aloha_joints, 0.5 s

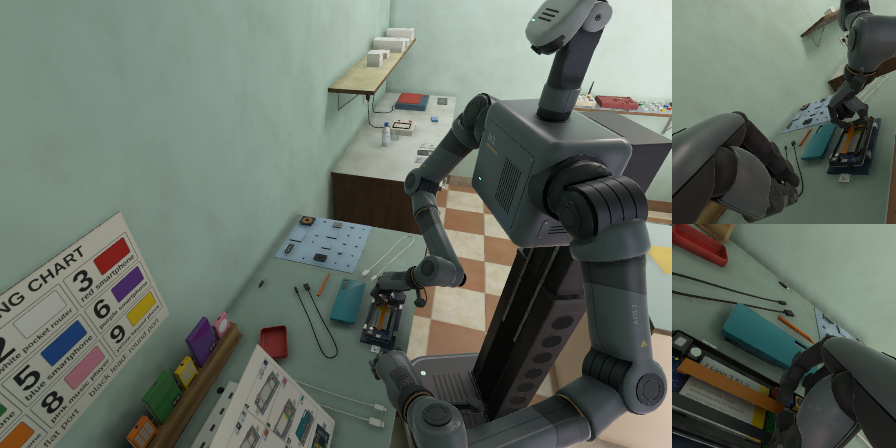R joints 26 23 -91 102 -9 -106 125, 361 -17 850, 9 -8 -99, 84 -54 12, 0, tips 17 34 108, 25 56 109, 6 43 70, -13 40 62. L joints -12 35 12 90 -81 84 93, 408 284 981, 7 -43 -90, -34 84 -43, 0, tips 16 -41 123, 24 -52 125, 6 -51 124, -13 -52 121. Torso joints 797. Base. Camera 530 687 1687, -3 -80 -60, -100 6 -3
[-0.207, 0.603, 0.205, 1.570, -1.412, 1.473, 1.626, 0.00, 0.016, -0.041, 0.123, 0.024, -0.052, 0.125, 0.006, -0.051, 0.124, -0.013, -0.052, 0.121, 0.460, 0.401, -1.591, 1.787, -0.163, -1.846, 2.185, 0.00, 0.017, 0.034, 0.108, 0.025, 0.056, 0.109, 0.006, 0.043, 0.070, -0.013, 0.040, 0.062, 0.797, 0.000, 0.000, 0.000]

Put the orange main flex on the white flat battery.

[-0.207, 0.603, 0.206, 1.570, -1.411, 1.473, 1.626, 0.00, 0.016, -0.043, 0.122, 0.024, -0.050, 0.124, 0.006, -0.050, 0.124, -0.013, -0.052, 0.121, 0.459, 0.424, -1.561, 1.808, -0.122, -1.800, 2.154, 0.01, 0.018, 0.037, 0.107, 0.025, 0.053, 0.108, 0.006, 0.043, 0.070, -0.013, 0.040, 0.062, 0.797, 0.000, 0.000, 0.000]
